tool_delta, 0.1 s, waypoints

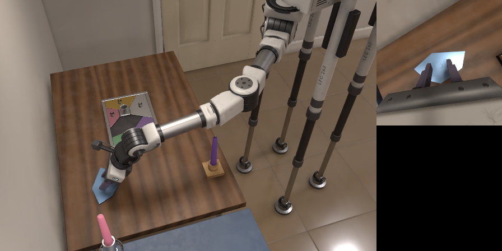R -272 1003 706, -53 85 0, 0 0 100, 36. Base. Camera 1030, 0 73 69, 100 0 0

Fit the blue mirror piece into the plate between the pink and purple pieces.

R500500502501500500464 B500500500
